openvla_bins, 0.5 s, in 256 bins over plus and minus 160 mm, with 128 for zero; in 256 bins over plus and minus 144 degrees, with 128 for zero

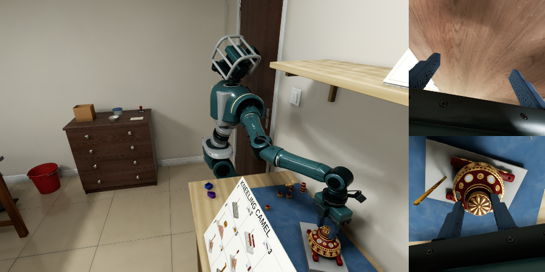R 416 319 755, 4 91 41, 27 39 -88, 43. L 252 -455 1784, 79 35 51, 37 40 -84, 110. Base. Camera 733, -3 -91 -41

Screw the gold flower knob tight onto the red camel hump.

129 128 128 125 77 105 100 128 128 128 128 128 128 255 128 128 128
